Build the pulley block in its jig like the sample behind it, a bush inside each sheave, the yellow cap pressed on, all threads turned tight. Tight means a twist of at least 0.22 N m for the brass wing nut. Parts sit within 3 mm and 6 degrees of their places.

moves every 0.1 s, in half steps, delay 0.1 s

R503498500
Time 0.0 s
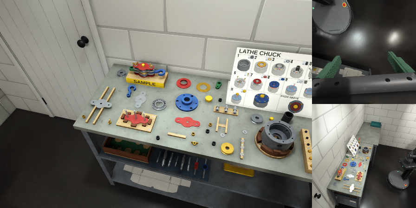C548 R421667204500600500401500489110e503574181

B502501499
B506503498
B512507496
B518511493
B524514490
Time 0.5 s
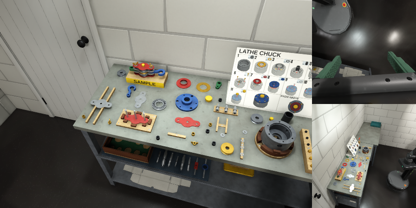C548 R418667210500600500400500490110e500574186

B529516488
B535519486
B540522484
B544525483
B548527481
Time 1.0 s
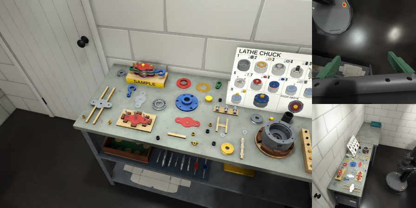C548 R406667238500600500400500496110e489574206

R501500502 B552528479
B555530478
B558532477
B560533476
B562534476
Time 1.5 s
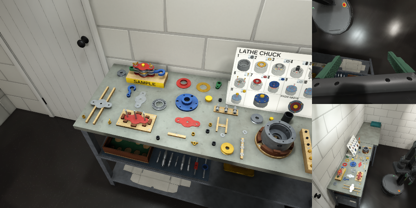C548 R393667279500600500400500505110e473574239

B563534476
B563534475
B563534475
B562534475
B561534476
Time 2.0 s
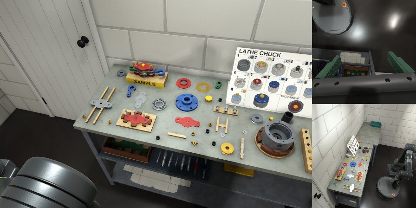C548 R384667320500600500401500514110e459574277

B559532477
B556531478
B553529479
B550528480
B546525481
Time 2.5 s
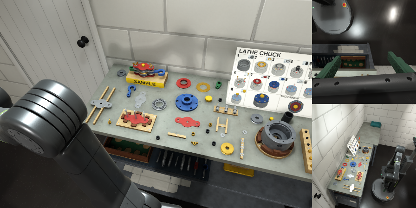C548 R378667364500600500403500523110e449574312

B542523483
B537521486
B532518488
B526515489
B520511491
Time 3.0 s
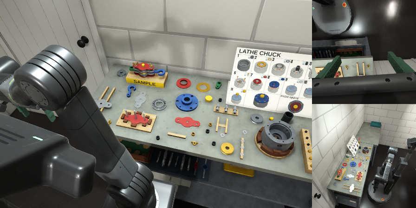C548 R376667389500600500404500528110e444574334

B515508494
B509505497
hold
hold
hold
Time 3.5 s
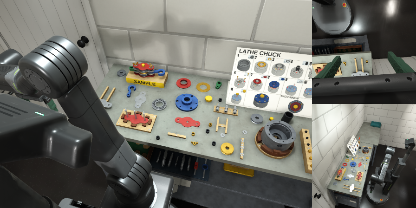C548 R376667393500600500404500528110e444574339

hold
hold
R522494503502500499500
R546486505504500499500
R569478508507500500500
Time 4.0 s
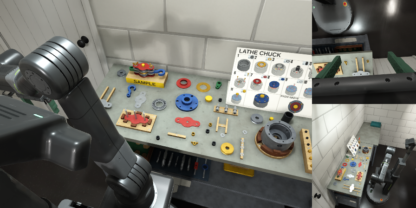C548 R382665393501600502404500528110e447573338

R586472511509500498500
R595470513508500497500
R598470514509500496500
R598470514509500496500
R600470513510500497500
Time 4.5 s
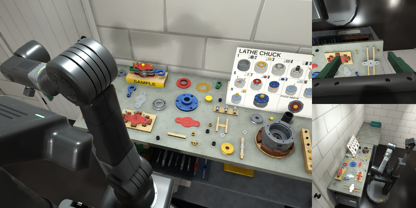C548 R408657397503599510404500528110e465571328

R598470511510500497500
R597470512509500496500
R592472513509500496500
R584474512508500497500
R564480509506500498500
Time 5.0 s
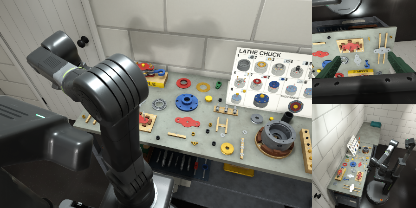C548 R431650400505598518404499528110e478572315

R542486506505500496500
R521494504
R507498502
hold
hold
R489518508498512501495
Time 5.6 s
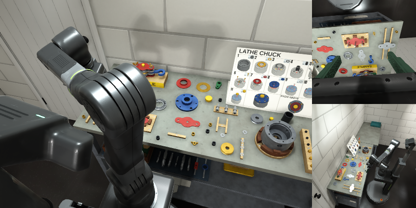C548 R436649401506598520404500528110e480572313

R476540518497524502485
R462564529494534502500
R452578536494544502480
R446584541495548504500
R446586541496548505490
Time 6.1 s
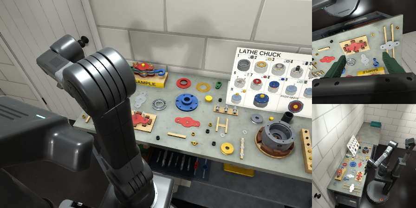C548 R425666409510599513419500559084e464571330

R447586540495550506500
R444586539495550506490
R444584539498550507500
R444584539498548507490
R446584538498548507500
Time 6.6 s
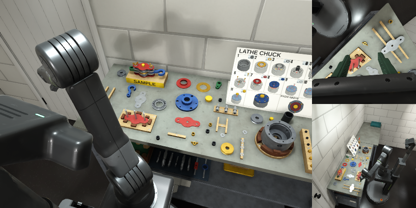C548 R411688419509599505451500587055e442577353

R446586541499550508489
R444584539499550508500
R446582538500550507491
R447580540502548509500
R450576537502544509496
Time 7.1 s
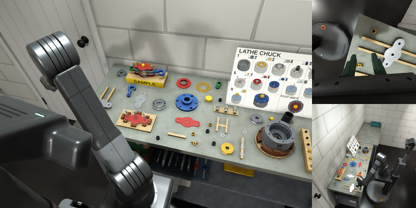C548 R396711430504600500497500600034e425591373

R463558528502534506500
R475538516502522503500
R488516507501510502500
hold
R502498499501500502500
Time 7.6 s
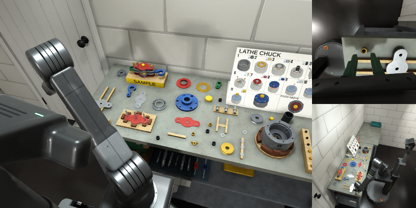C548 R388723436501600500519500598030e418598379

hold
hold
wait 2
R503498498
R503496498
hold
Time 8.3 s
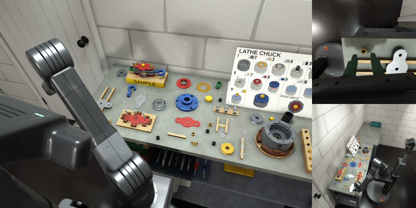C548 R388723436500600500519500598030e419597379

hold
hold
R500514497
R499530498
R499540498
R499538498
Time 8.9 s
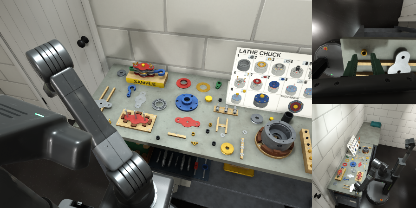C548 R388730435500600500519500598030e416600381

R500528497
R502516499
R502508499
R502502499
hold
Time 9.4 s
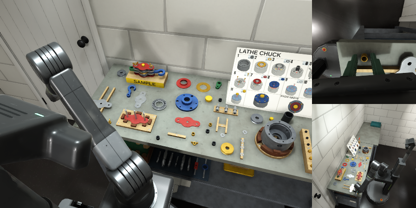C548 R388733436500600500519500598030e414603383

R502498499500500500478
hold
hold
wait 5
R502476499
R503452498
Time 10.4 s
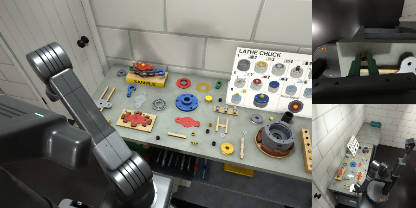C548 R388733436500600500519500598015e415602382

R516430495
R535420494500502500500
R562428489
R584448485500504500500
R596468485500504500500
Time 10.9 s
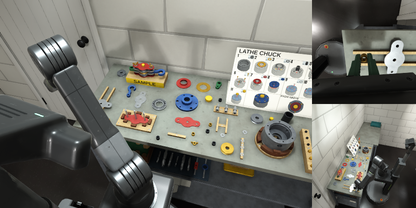C548 R398715434500600500521500598015e428590374

R601480484500504500500
R602484483499504498500
R602486483499504498500
R604486485500504500500
R604486485500504500500
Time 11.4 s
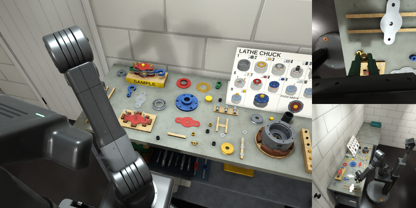C548 R425710430499600500524500597015e443582369

R602486483499504498500
R602488483500504497500
R600494483502504499500
R591500484500504500500
R569506488
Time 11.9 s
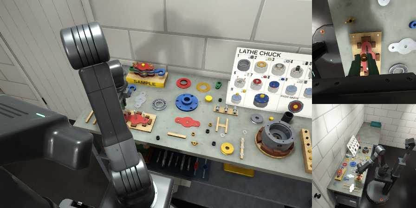C548 R455708426499600500529500596015e456579366

R545506494
R522504496
hold
hold
hold
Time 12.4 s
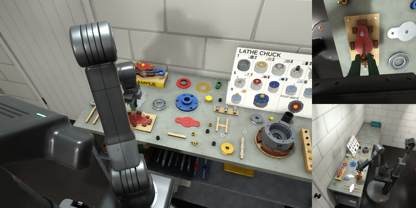C548 R461709425500600500529500596015e458579366

hold
hold
R499508498
R499518498
R500522500
R500526500
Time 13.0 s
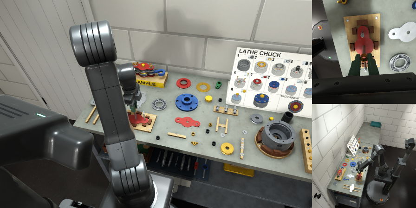C548 R461713425500600500529500596015e457580369

R500536497
R500548497
R502554499
R502552499
R502538499
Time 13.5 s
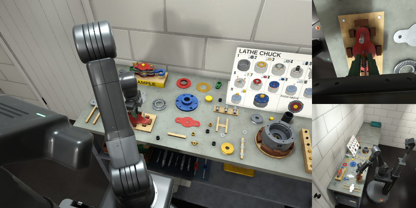C548 R461726425500600500529501596015e455586380

R500524497
R500510497
hold
hold
R502500499500502500513
hold
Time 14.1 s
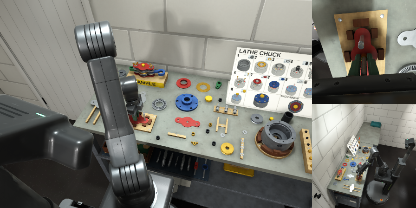C548 R461728425500600500529500596015e454587383

hold
hold
hold
hold
R500486497
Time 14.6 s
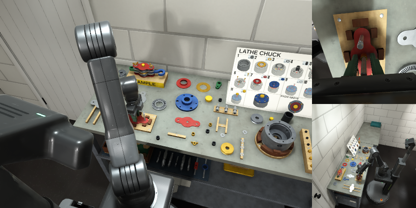C548 R461728425500600500530500596028e454587383

R499464498
R499438498
R502414499
R496416515500496500504
R488442547500488497500
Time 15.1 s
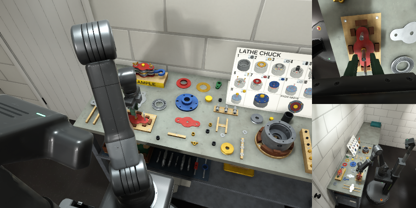C548 R460711427500600500529500596028e457580370

R478472577499482496510
R473494593498478497500
R472506599498476497515
R472508599500476497500
R472508599502476496506
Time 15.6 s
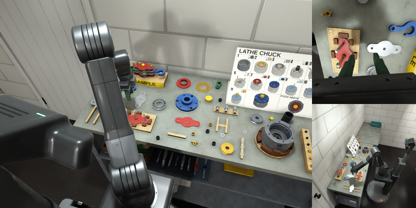C548 R452709454504600499506501600049e452588383

R473506598502476496500
R473506598500478497505
R472506599500478497500
R471508597503476498506
R471508597503476498500
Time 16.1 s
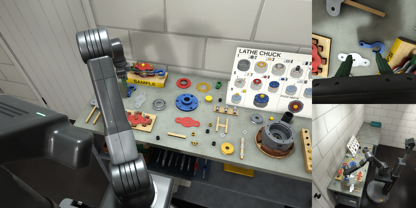C548 R444711482507600501484500599060e446603401

R473506598502476496505
R473506598502476496500
R473508598503478498505
R473512598503478498500
R474522595503478498500
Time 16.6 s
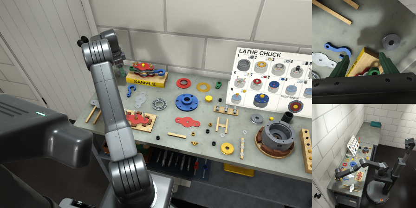C548 R437714507510599503465501594070e440626417

R477534585503480498500
R482538566503484498500
R488534541502490499500
R496520521503494500503
R499506506
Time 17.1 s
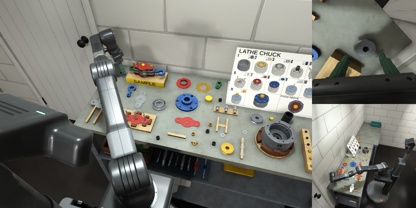C548 R432724523511599506453500588072e436654428

R500496500
hold
hold
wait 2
R500514497
R499530496
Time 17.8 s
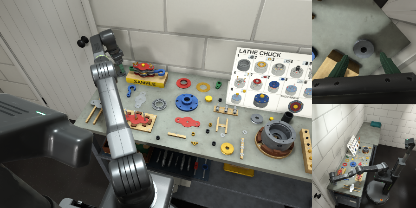C548 R432724523511599506453500588073e436655428

R499538496
R500536497
R502528496
R502516496
R500506497
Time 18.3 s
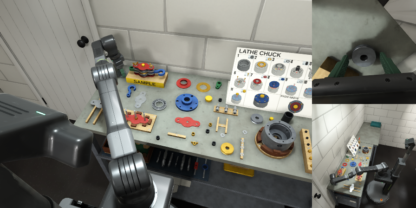C548 R431733522511599506453500588073e436658428

hold
hold
R502498496500500500475
hold
hold
hold
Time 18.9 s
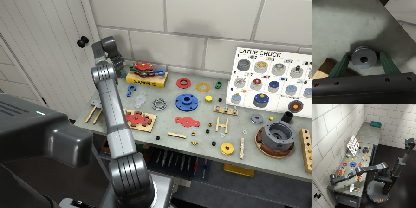C548 R431734522511599506453500588057e436658428

hold
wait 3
R500474497
R502448493
R506422481500502500500
R512412463500506500500
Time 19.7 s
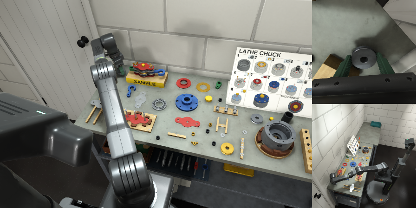C548 R432722520511599506454500589057e436650427

R520426437500508500500
R526448415500510500500
R528468401500512500500
R531482394498514501500
R532488393497514500500
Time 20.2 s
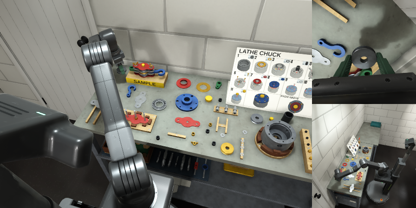C548 R439712496511599505464500593057e441617411

R532488393499514498500
R531488394500514500500
R531488394500514500500
R533488395497514500500
R531488394497512500500
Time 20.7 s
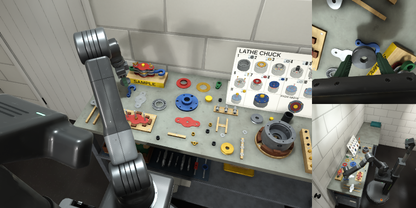C548 R448710468512599503476500597057e446597394

R531488394500512500500
R531488394500514500500
R532488396500514500500
R532490396500514500500
R531496399498514501500
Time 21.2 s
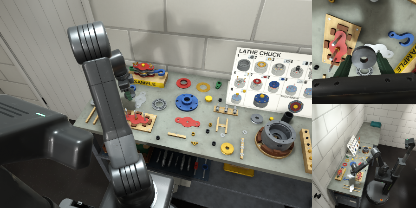C548 R456708442512599502488499599057e452584376

R528500404497512500500
R522504426499508498500
R516506451500506500500
R506504475
R503500490
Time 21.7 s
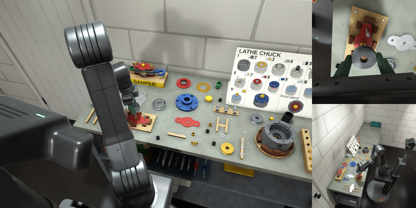C548 R461709425512599501495500600057e455579367

hold
hold
R500506500
R498516501
R498520501
R500522500
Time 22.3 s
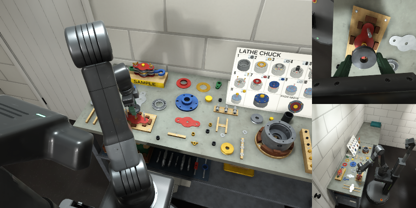C548 R461712425512599500495500600057e454580369

R502530499
R502540499
R502544499
R500540497
R500530497
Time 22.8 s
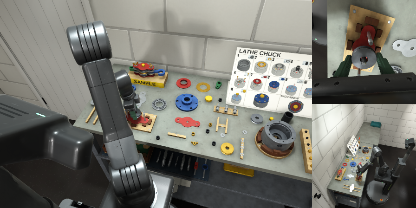C548 R461723425512599500495500600057e451585379

R500522497
R502520499
R502518499
R500510497
hold
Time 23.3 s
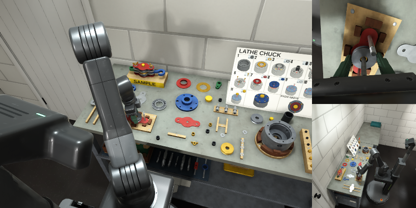C548 R461729425512599500495500600057e450588383

hold
hold
R502500499500500500513
hold
hold
hold
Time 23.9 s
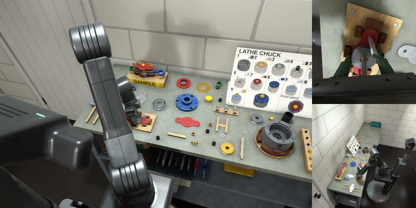C548 R461729425512599500495500600070e450588383

hold
hold
R502486499
R502464499
R500436497
R500412497
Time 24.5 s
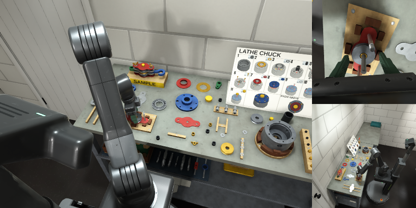C548 R461719425512599500495500600070e452584377

R520414493500500500496
R554440485501500502500
R582470479500500503490
R598494474498500504500
R602508473500500503493
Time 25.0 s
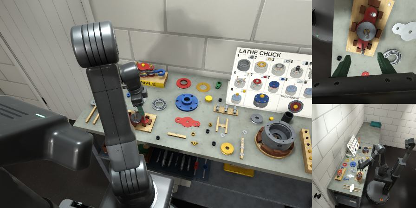C548 R477708421509600500495500600060e462578364

R604510472500500503500
R603508470500500503495
R604508472500500503500
R604508472500500503495
R604510472500502503500
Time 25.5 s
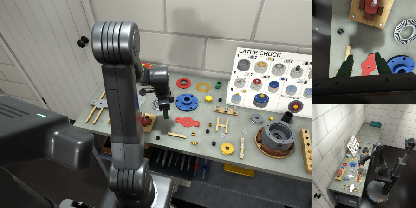C548 R505710414505600500495500600045e475578365

R604510472500500503494
R604510472500500503500
R604510472500500503495
R602514473500500503500
R598524474
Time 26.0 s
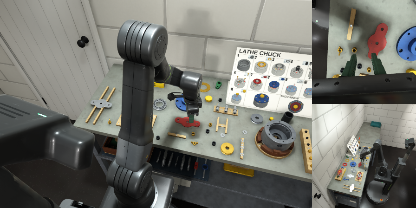C548 R536714406501600500495500600034e491582368

R589538475500500500500
R568542481498500501500
R544536489
R522524493500500500497
R506510495502500499497
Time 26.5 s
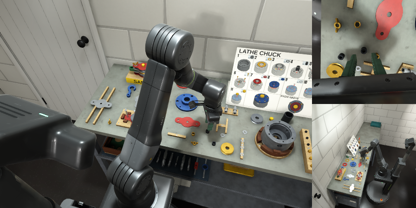C548 R550723403500600500495500600034e505589373

hold
hold
R497498500
R497498500500500500497
hold
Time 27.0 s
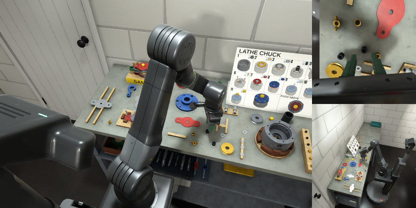C548 R550723403500600500495500600033e505589373

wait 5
R496500498
hold
R497498500
hold
hold
R496514498
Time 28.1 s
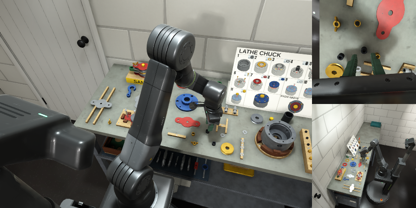C548 R550723403500600500495500600031e505589374

R494530499
R496538498
R497538500500500500500
R499530498
R499518498
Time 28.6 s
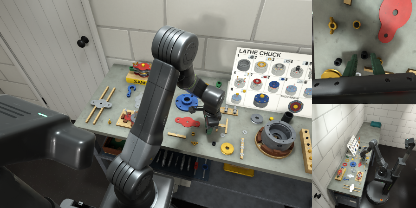C548 R549732403500600500495500600031e509594379

R499506498
hold
R497498500500500500478
hold
hold
